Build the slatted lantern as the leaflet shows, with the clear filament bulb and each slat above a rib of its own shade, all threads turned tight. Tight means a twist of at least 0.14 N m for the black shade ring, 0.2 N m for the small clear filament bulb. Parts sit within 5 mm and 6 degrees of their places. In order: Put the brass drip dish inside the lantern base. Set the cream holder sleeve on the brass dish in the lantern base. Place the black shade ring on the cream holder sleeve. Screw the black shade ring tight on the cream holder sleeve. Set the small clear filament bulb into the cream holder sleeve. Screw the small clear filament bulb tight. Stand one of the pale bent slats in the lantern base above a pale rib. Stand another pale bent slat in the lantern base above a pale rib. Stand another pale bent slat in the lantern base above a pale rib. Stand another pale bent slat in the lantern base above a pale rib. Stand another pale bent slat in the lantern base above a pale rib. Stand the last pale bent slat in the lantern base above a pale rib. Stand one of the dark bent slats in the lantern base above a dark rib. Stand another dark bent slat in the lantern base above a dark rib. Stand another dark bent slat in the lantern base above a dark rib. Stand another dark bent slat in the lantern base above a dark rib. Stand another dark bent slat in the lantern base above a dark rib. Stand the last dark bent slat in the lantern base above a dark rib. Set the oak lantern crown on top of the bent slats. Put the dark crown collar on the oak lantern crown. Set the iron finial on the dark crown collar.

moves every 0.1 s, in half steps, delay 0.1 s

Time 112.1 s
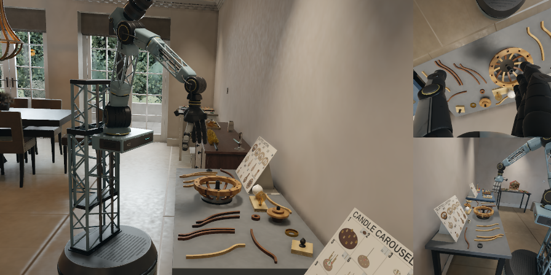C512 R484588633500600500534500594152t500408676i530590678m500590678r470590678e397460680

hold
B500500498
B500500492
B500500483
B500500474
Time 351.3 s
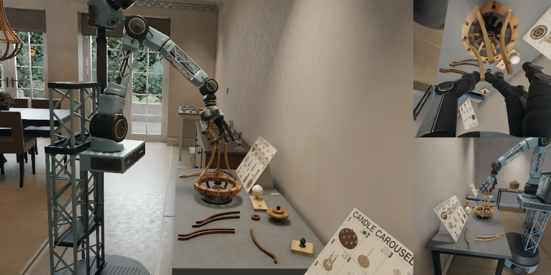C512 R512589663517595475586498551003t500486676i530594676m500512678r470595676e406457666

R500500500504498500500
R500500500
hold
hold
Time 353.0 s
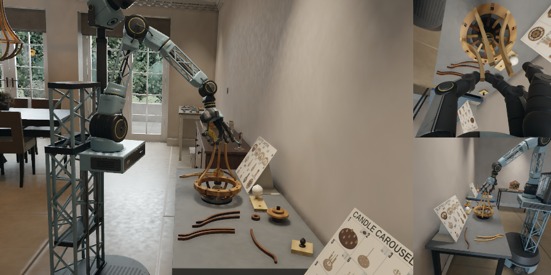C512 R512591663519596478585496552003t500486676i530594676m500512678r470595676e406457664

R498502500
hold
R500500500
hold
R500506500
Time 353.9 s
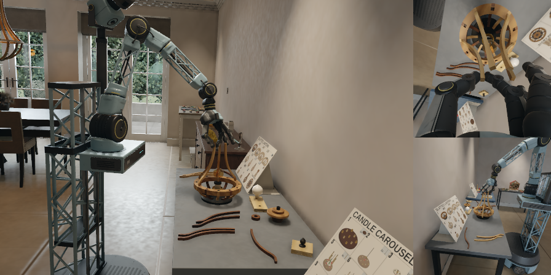C512 R512594663518596478585496552003t500486676i530594676m500512678r470595676e408458666

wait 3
R500500500t500506498m500489496
R500502500t500499500m500499500
Rm500501500
Rt500499500
Rt500499500m500500499
Rt500499500m500500499
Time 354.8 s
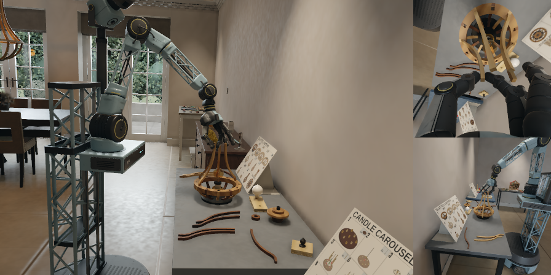C512 R512595663518596478585496552008t500484676i530594676m500514678r470595676e408458667

Rt500495500i500502499m500505500r500502499
R500498500t500498500i500510495m500502500r500510495
R500486500t500497500i500512494m500503500r500512494
R500472500i500519489r500517490
R498460502i500518488r500515490
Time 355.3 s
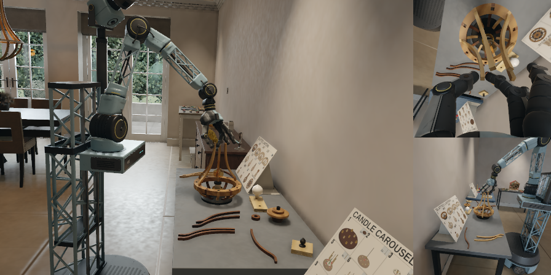C512 R512593663519596478585496552013t500481676i530604672m500517678r470605672e408458666

R498456510500498502500i500514490r500513490
R493458540500488502500i500510492r500511491e479490483
R490466570502478504500i500506495r500508493e480494489
R483484601504468504500i500504497e488498502
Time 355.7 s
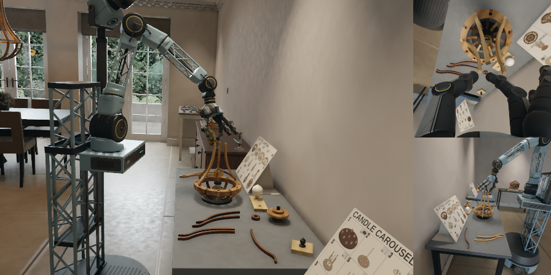C512 R511585668519596479582496557015t500480676i530621660m500518678r470621660e404456661

R482502617504462506500i500502498e496504516
R482518627504460508500i500501499e507510532
R482534625506460508500e515516542
R482546621506458508500r500501500e520520549
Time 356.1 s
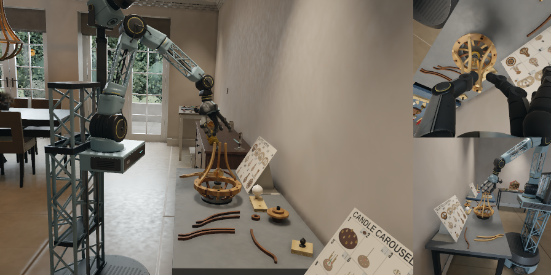C512 R507586693519597487564498577015t500480676i530624657m500518678r470624657e403456664

R482554617506456508500e526524553
R483564615504456508500
R485570610504458510500
R485576607504458510500
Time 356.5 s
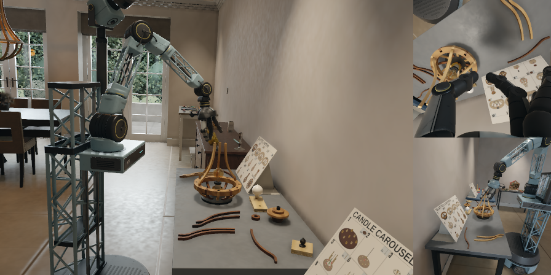C512 R503598718516599495537499593015t500480676i530624657m500518678r470625657e408461676

R485580603504458508500
R485586601502460508500e546550563
R485588599502460508500e548556565
R487594594502460508500e552560562
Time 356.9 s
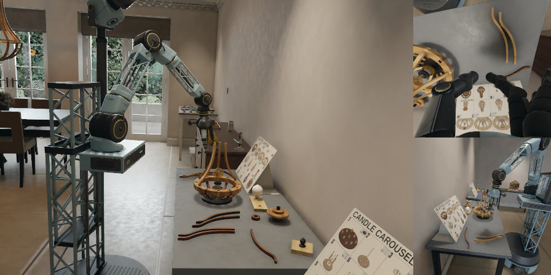C512 R500614740510599499508500600015t500480676i530624657m500518678r470625657e417471689

R489596590502462508500e554564560
R489600586500464508500e554572562
R489602584500466508500e550576561
R488602578500468506500
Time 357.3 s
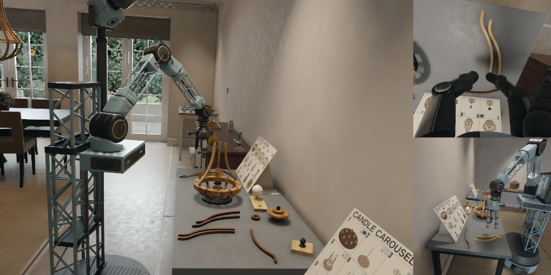C512 R497634759504600500481501598015t500480676i530624657m500518678r470625657e427485703

R490598568500470504500
R494580552500478504500
R497558534500484502500
R499534518
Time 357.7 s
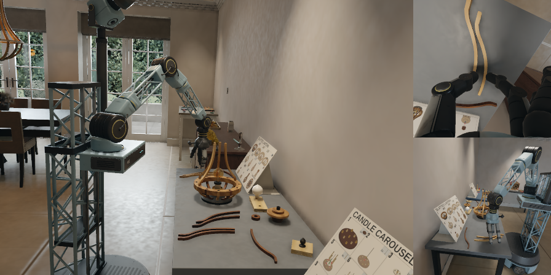C512 R495653773501600499463501593015t500480676i530624657m500518678r470625657e435501715

R498520508502496500500
R500510504
hold
hold
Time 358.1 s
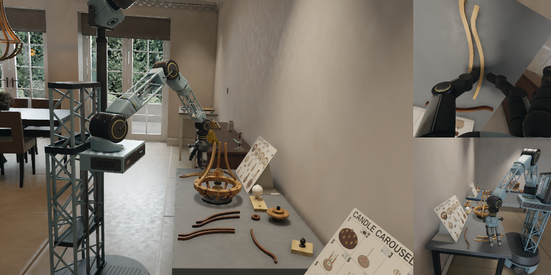C512 R495657775500600500460500592015t500480676i530624657m500518678r470625657e438505717

hold
R500512500
R500524500
R500534500
R500534500
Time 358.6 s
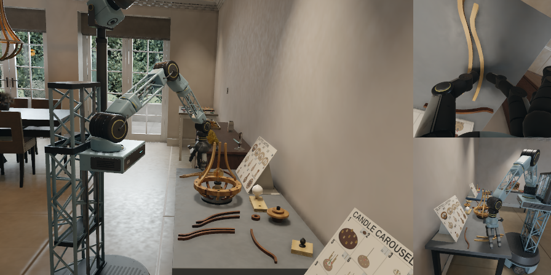C512 R495659775501600500460500592015t500480676i530624657m500518678r470625657e438507718

R498530498
R500522498
hold
hold
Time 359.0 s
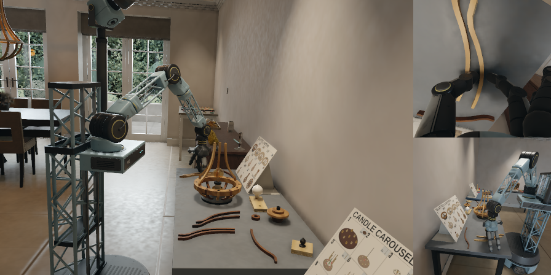C512 R495666775501600500460500592015t500480676i530624657m500518678r470625657e440510719

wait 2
R498502500t500504500m500496500
Rt500505500m500495500
R500504500t500505500m500495500
Rt500505500m500495500
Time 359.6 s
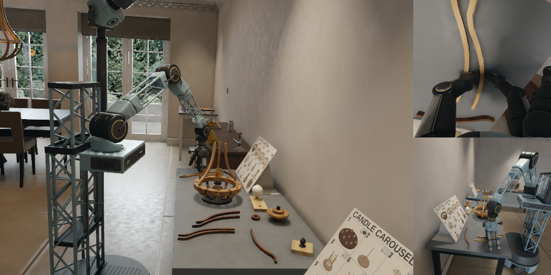C512 R495666775501600500460500592010t500482676i530624657m500516678r470625657e440511719

Rt500501500m500499500
Rt500504498i500498502m500493497r500498501
Rt500507497i500493506m500488495r500495505
Rt500510496m500485493r500493506
Ri500492506r500492506
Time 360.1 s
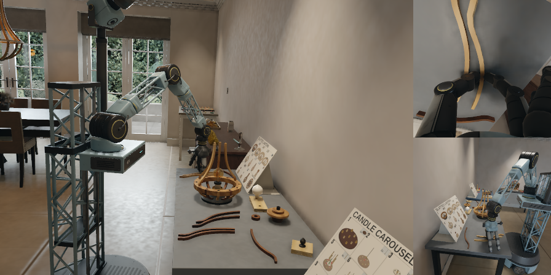C512 R495666775501600500460501592006t500484676i530622659m500513678r470622659e440511720

R498494500i500492506m500486494r500492506
R500484500i500492506r500492506e492490498
R502472500500496500500t500510496i500492505r500492505
R504464502500488500500i500492505r500492505
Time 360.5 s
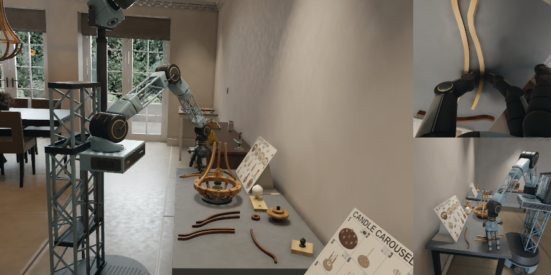C512 R495665775501600500460500592004t500485676i530613667m500512678r470613666e440510719

R514462506500470500500i500492505r500492505
R524464511500452500500i500492505r500492505
R535472517500440502500i500492504r500492505
R541478521500432502500e541512481
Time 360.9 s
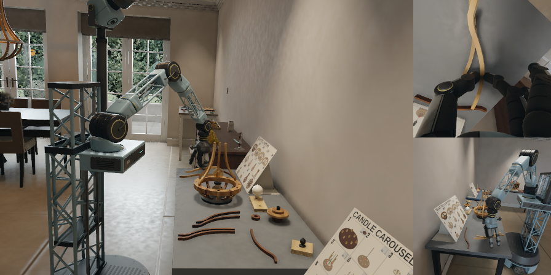C512 R497657776501600500442501581004t500485676i530603673m500512678r470603672e441507716

R545488521500428500500
R545494521500428500500i500496501r500499500
R545500521500428500500
R545502523502428500500
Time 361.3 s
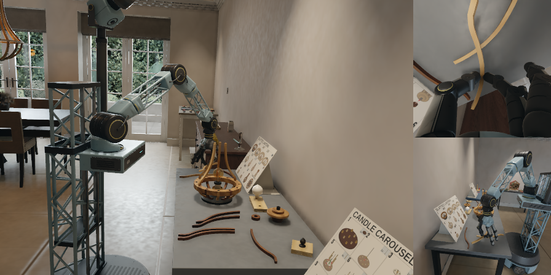C512 R506654780500600499409500542004t500485676i530597675m500512678r470598676e451510712

R541508523502428500500r500498500e544538489
R543514521502430500500e540542493
R537526517500436500500r500497501
R530532515502444500500
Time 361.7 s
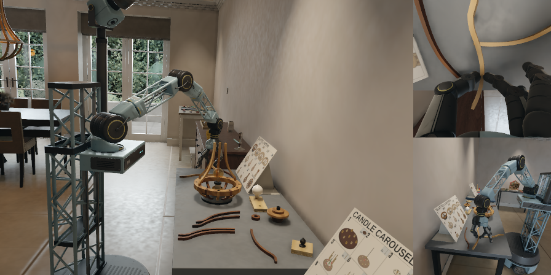C512 R515656785500600500400500491004t500485676i530594676m500512678r470596676e460519709

R518534507502462498500
R508532504502480498500
R500526502
R502522500500498500500
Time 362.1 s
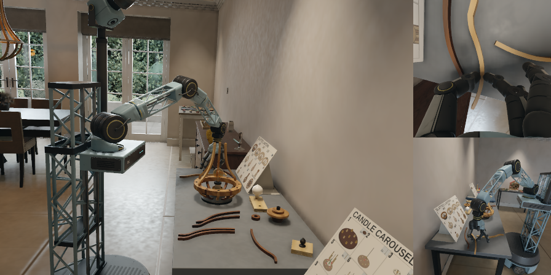C512 R520663787500600500408500462004t500485676i530594676m500512678r470594676e466527709

R500512498
hold
hold
hold
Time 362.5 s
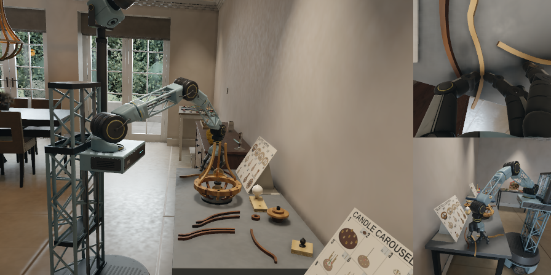C512 R520666787500600500408500461004t500485676i530594676m500512678r470594676e467529710

Rt500507497m500490496
R500502500t500502499m500497499
R500500500t500499500m500501500
R500496500
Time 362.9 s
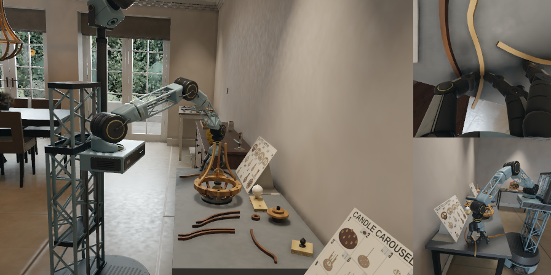C512 R520666787500600500408500461005t500484676i530594676m500513678r470594676e467529710

R500486500t500499500
R500474500t500499500m500500499
R498456508500504500500t500496500i500504498m500503500r500504498
R495446520500510500500t500493500i500513494m500507500r500514493
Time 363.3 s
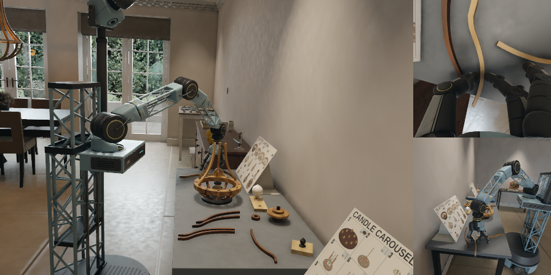C512 R520663787500600500408500461007t500483676i530594676m500514678r470594676e466527709

R488450552500520500500i500520489r500520489
R480466581500528500500i500517490m500505500r500520488
R477494601500532500500i500515490r500515489
R477520595500532500500i500511492r500510492
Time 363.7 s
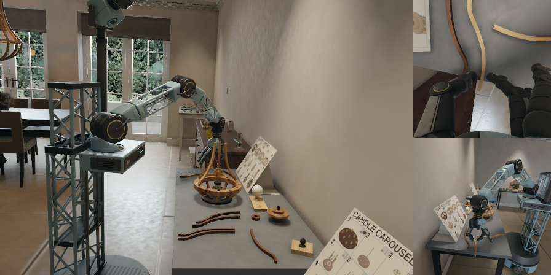C512 R518653797500600500404500474020t500477676i530611667m500520678r470613666e462527713

R484542567500524500500i500509493r500507494
R491554536500516498500
R498550512e493540520
R500542502e496524510
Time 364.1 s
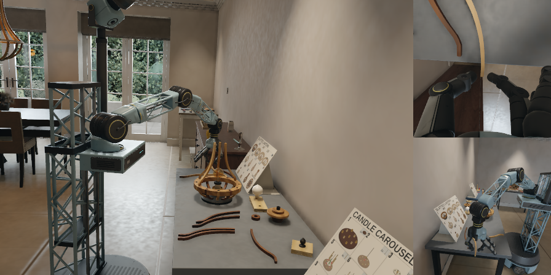C512 R514661812500600499400500492022t500476676i530623658m500521678r470624658e458542723

R500528498i500501499
R500518500502500500500
R500506500
hold
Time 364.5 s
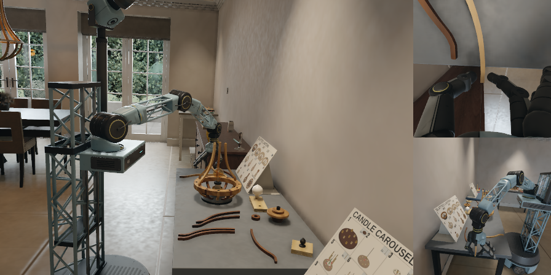C512 R514667812500600500400500492022t500476676i530624657m500521678r470624658e458547725

R500500498
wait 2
Rt500503500m500497500
Rt500505500m500496500
Rm500496500
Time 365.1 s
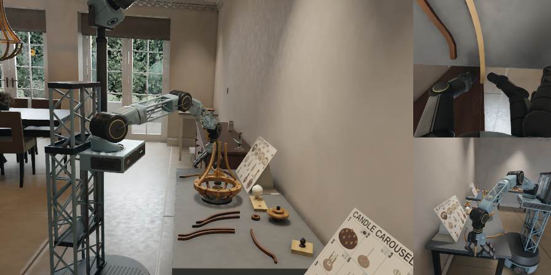C512 R514668812500600500400500492021t500477676i530625657m500521678r470624658e458547725

Rt500505500m500496500
Rt500505500m500496500
Rt500505500m500496500
Rt500505500m500496500
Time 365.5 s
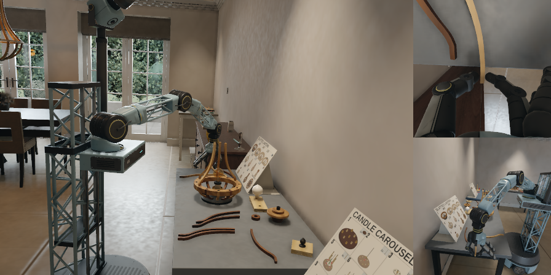C512 R514668812500600500400500492011t500482676i530625657m500516678r470624658e458547725

Rt500505500m500495500
Rt500502499i500499501m500497499r500499501
Ri500495505m500496498r500496503
R500494500i500493506r500495504
